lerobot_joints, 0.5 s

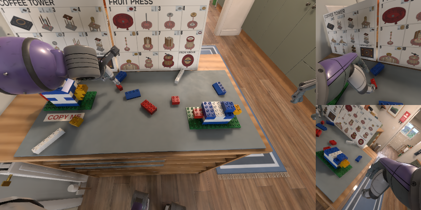R joints 119 90 -87 120 92 -58 2, 444 -324 161, 0 0 -100, 88 48 0, 40, tips 15 19 124, 23 74 125, 6 75 125, -10 40 66. L joints 101 74 -90 131 35 -83 128, 482 299 75, 32 -21 -93, -54 -84 0, 25, tips 15 -19 124, 15 -74 125, 6 -43 74, -10 -40 66. Torso joints 424. Base. Head 15 55. Camera 159 19 434, 55 15 -82, 26 -96 0
{"right_j1.pos": 119.4, "right_j2.pos": 90.0, "right_j3.pos": -87.2, "right_j4.pos": 119.7, "right_j5.pos": 91.7, "right_j6.pos": -57.8, "right_j7.pos": 1.7, "right_grip.pos": 42, "right_thumb_x.pos": 15.2, "right_thumb_y.pos": 19.4, "right_thumb_z.pos": 123.8, "right_index_x.pos": 23.3, "right_index_y.pos": 74.2, "right_index_z.pos": 125.3, "right_middle_x.pos": 6.2, "right_middle_y.pos": 74.9, "right_middle_z.pos": 125.1, "right_ring_x.pos": -9.9, "right_ring_y.pos": 39.8, "right_ring_z.pos": 66.1, "left_j1.pos": 101.2, "left_j2.pos": 73.9, "left_j3.pos": -89.5, "left_j4.pos": 130.8, "left_j5.pos": 34.9, "left_j6.pos": -83.1, "left_j7.pos": 128.5, "left_grip.pos": 26, "left_thumb_x.pos": 14.8, "left_thumb_y.pos": -19.3, "left_thumb_z.pos": 123.9, "left_index_x.pos": 15.3, "left_index_y.pos": -74.4, "left_index_z.pos": 124.9, "left_middle_x.pos": 6.0, "left_middle_y.pos": -43.4, "left_middle_z.pos": 73.8, "left_ring_x.pos": -10.1, "left_ring_y.pos": -40.2, "left_ring_z.pos": 66.4, "t1.pos": 423.6, "forward.pos": 0.0, "left.pos": 0.0, "turn_left.pos": 0.0, "pan.pos": 15.3, "tilt.pos": 55.0}

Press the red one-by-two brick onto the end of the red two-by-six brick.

{"right_j1.pos": 119.5, "right_j2.pos": 90.0, "right_j3.pos": -87.1, "right_j4.pos": 119.8, "right_j5.pos": 91.8, "right_j6.pos": -57.8, "right_j7.pos": 1.7, "right_grip.pos": 42, "right_thumb_x.pos": 15.3, "right_thumb_y.pos": 19.7, "right_thumb_z.pos": 124.0, "right_index_x.pos": 23.3, "right_index_y.pos": 74.4, "right_index_z.pos": 125.3, "right_middle_x.pos": 6.2, "right_middle_y.pos": 75.1, "right_middle_z.pos": 125.1, "right_ring_x.pos": -9.9, "right_ring_y.pos": 39.6, "right_ring_z.pos": 66.1, "left_j1.pos": 108.7, "left_j2.pos": 59.7, "left_j3.pos": -92.8, "left_j4.pos": 118.1, "left_j5.pos": 48.5, "left_j6.pos": -99.0, "left_j7.pos": 115.3, "left_grip.pos": 26, "left_thumb_x.pos": 14.9, "left_thumb_y.pos": -18.9, "left_thumb_z.pos": 124.0, "left_index_x.pos": 15.2, "left_index_y.pos": -74.6, "left_index_z.pos": 124.9, "left_middle_x.pos": 5.8, "left_middle_y.pos": -44.0, "left_middle_z.pos": 74.1, "left_ring_x.pos": -9.8, "left_ring_y.pos": -40.2, "left_ring_z.pos": 66.1, "t1.pos": 423.3, "forward.pos": 0.1, "left.pos": -0.1, "turn_left.pos": 0.0, "pan.pos": 15.2, "tilt.pos": 55.0}
